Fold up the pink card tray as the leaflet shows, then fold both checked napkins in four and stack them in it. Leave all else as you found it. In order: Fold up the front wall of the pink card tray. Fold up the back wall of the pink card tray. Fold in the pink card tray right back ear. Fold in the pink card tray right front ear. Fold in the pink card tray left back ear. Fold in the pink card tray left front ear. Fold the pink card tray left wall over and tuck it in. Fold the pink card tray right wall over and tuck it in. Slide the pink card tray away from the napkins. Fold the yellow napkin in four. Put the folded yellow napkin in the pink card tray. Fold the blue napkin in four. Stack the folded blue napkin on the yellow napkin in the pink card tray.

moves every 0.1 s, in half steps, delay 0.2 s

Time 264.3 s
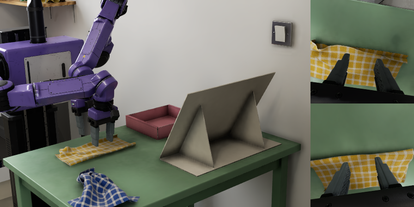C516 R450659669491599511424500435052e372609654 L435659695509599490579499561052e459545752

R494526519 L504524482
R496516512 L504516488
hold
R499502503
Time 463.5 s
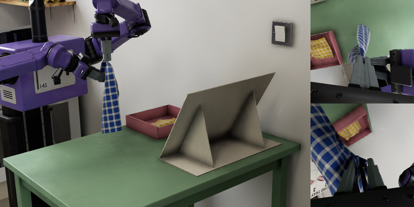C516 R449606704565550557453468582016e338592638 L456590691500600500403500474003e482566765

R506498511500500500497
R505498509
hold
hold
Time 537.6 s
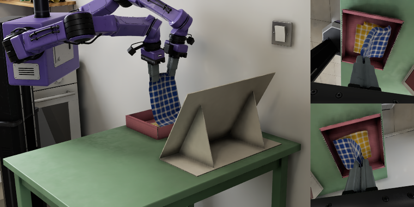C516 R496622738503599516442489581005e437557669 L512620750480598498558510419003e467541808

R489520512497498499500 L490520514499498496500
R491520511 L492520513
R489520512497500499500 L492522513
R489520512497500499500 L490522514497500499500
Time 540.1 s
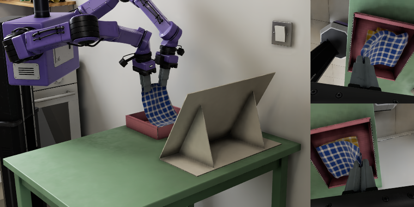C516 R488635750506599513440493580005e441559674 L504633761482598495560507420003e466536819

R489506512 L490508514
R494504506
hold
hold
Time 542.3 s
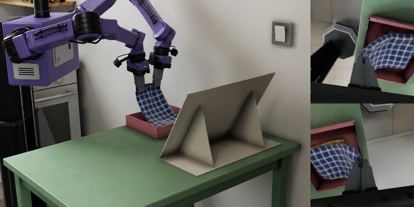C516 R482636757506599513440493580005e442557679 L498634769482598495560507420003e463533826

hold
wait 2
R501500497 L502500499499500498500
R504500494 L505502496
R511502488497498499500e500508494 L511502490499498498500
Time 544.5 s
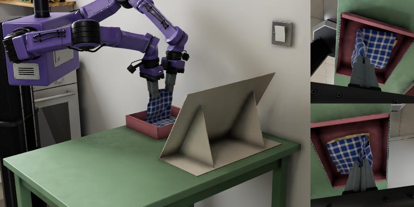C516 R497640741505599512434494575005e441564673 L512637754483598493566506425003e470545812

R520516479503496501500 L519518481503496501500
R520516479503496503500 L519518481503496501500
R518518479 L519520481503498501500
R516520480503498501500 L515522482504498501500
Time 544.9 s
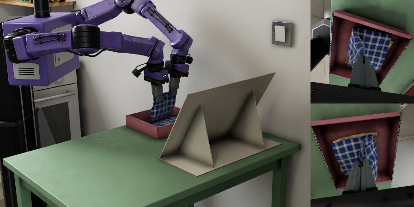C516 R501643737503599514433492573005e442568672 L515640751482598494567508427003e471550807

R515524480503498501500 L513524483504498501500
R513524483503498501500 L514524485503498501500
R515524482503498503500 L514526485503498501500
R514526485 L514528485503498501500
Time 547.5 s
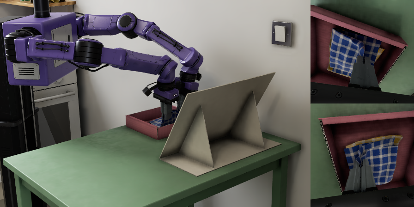C516 R508658729499598518431486571005e443579672 L522656743478598498569514429003e472574793

R501516497 L503518497
R503516497 L503518497
R503514497 L502516499
R501510497 L502512499
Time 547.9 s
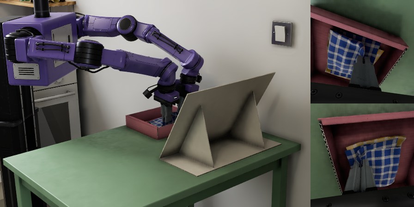C516 R508660729499598518431486571005e443581673 L522658742478598498569514429003e472578792

R499506498500500500510 L502508499500500500511
R499502498500500500509
hold
hold
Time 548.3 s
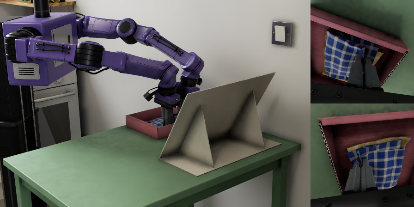C516 R508662728499598518431486571015e443581673 L523660742478598498569514429014e471580791

R500500500500500500506 L500498500500500500506
R502500499499500498500 L501498497499500498500
R503500497497500499500 L503500495
L503500495497500497500
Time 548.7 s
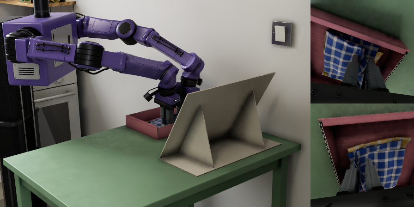C516 R508662728499598518431486571020e443582673 L523660742478598498569514429020e471580791

L501500497497500499500
R500500500499500498500
hold
hold
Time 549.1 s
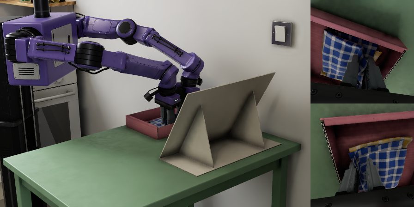C516 R509662727500598517431487572020e443581673 L523660742479598496569512428020e471579791

R501498497497500499500 L501502497499500498500
R504498494494502496500 L504506494496502495500
R508498491491502492500 L509508489491504491500
R509498489488504489500 L512508485488504489500
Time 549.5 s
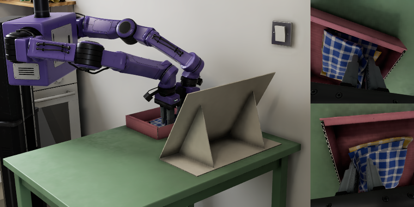C516 R509662727501599516431489572020e443581673 L523661741480598496569511428020e471579791

R510496486487504485500e498490494 L511504484485504486500
R510494486485504486500 L511498484485504486500
R506488487487504487500 L509490489487502487500
R504484492491502492500 L506486492491502492500
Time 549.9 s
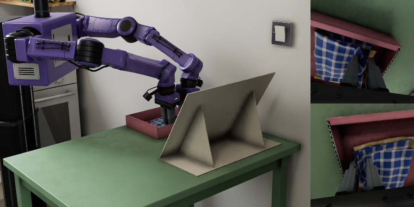C516 R511662725508599509432499574020e443579673 L525662739486598489567501426020e472575794

R501484496494500496500 L503484497494500496500
R501486497497500497500 L501486497495500497500
R500488500 L500486500
R498484501 L501484502
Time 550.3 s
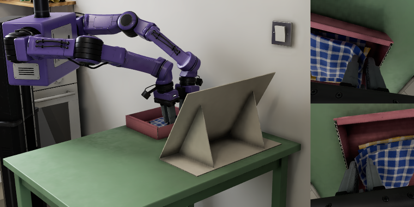C516 R511659724513599504433506574020e443576672 L526660737491598484567494426020e473571796

R494470502498502501500 L499470504500502500500
R492456503500502500506 L498456507500504500506
R487448504500504500500 L497446511
R481446506503504501508e492470488 L497444516503504501514
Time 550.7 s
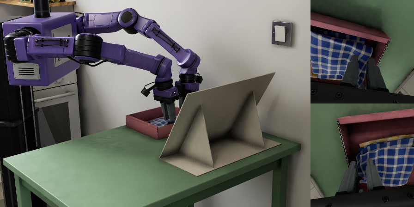C516 R511656724514599503434507575020e442572672 L526656738491598483566493425020e473567798

R473446509503504503500e488474483 L494446521503504503500
R472446509503504503510 L493448523503504503524
R468448511503504503500 L494448525503504503500
R466448513503504503511 L492450528505506503512
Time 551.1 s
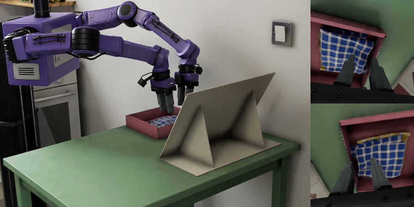C516 R507646725513599504436505576044e440567669 L526646741490598484564494424043e473559801

R465452516504506505500 L489450529505506503500
R466454518504506505512 L486454528503506503512
R466456518 L486454528503504503500
R468456517503504503503e489478491 L488458527504504505500
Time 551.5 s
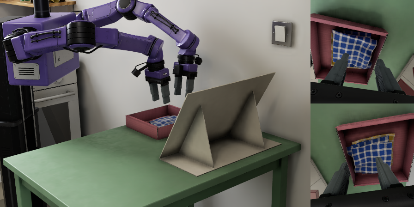C516 R502637727512599506438503578066e437561667 L524637745489599487562497422067e472552805

R475468515 L491466522
R484480509 L492478515
R493490504
L499496503502500499503
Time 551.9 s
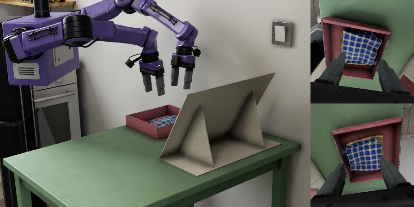C516 R496630730510599507440501580070e436557666 L522630750487598489560499420068e470547809

L500500500
R500500500 L500500500
hold
hold
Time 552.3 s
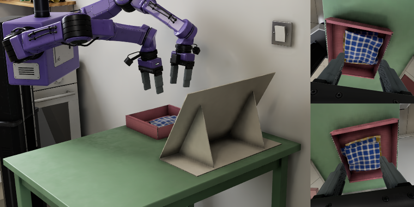C516 R496629731510599507440500580070e436557666 L522630750487599490560500420071e470547809

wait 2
R493498498 L497498503
R484494497500498500503 L494494508
R464486493500496500500 L486486521502496499500
R443478487501494502500 L479478532501492497503
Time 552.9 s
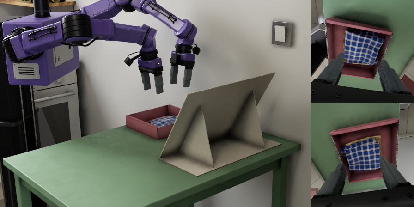C516 R495629730510599507440500580070e435557665 L522630751487599490560500420071e470546809

R425474485499492503500e461480460 L472474541503490497500
R418470483499490503503e456482458 L468470544503490497503
R418470483499488503500e454482458 L466470545505490496500
R420472482499490503500e453482461 L469470546505490496500
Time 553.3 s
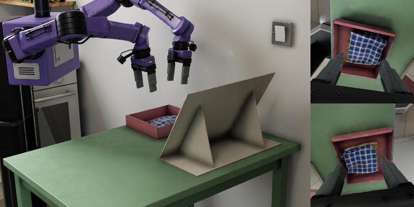C516 R485626728509599507437500577076e429553658 L518626756489599490564500423076e467538815

R420472482497490503500e452482463 L471472546505490496500
R418472483497490503503e453486467 L471470546503490497504
R418472483497490503500 L471472546503490497500
R418472483499490503500 L468470544504490499500
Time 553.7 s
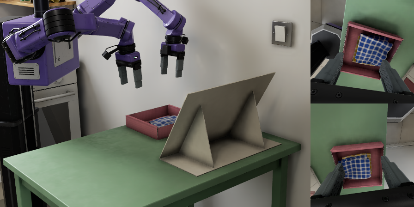C516 R469620725508599507431500573079e420550652 L512620765492599492569500428080e461530822

R420472482499490503500 L468472544506490498500
R420472480499490503504 L470470544506490498503
R418470481497488503500e444496470 L468470544505490496500
R418470481497488503500e444500470 L469470546505490496500
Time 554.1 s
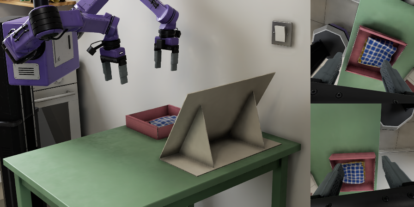C516 R457616722507600507427501569083e410548646 L507616772494600494573500432083e454524828

R418472483497490503500 L469472546503490497500
R425474485499490503500 L472474543503492497500
R446482489 L479480532504494499500
R466488492499496503500 L487488519504496499503
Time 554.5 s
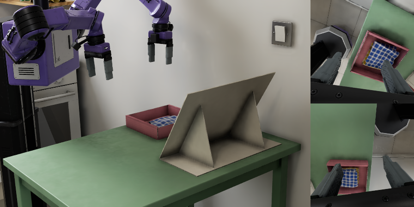C516 R441610718506600506423501563083e400548641 L501610781498600496578499437083e446518834

R484494495499498503500
hold
hold
hold
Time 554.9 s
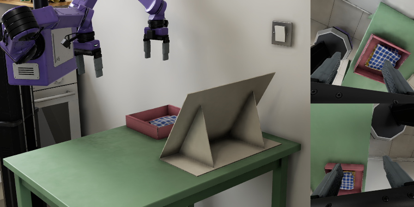C516 R437608717505600506421500562083e396548639 L500609784498600497579500438086e444517835

hold
hold
hold
hold
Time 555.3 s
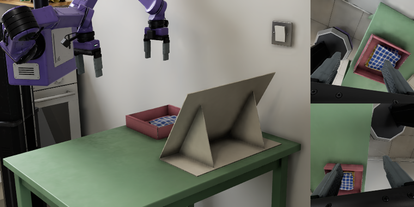C516 R437608717505600506421500562083e396548639 L500609784498600498579500438086e444517835

hold
hold
hold
hold
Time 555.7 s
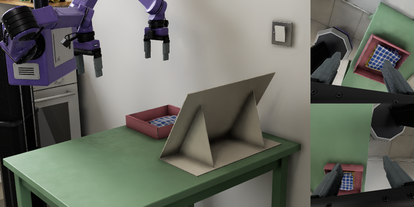C516 R437608717504600506421500562083e397548639 L500609784498600498579500438086e444517835

done
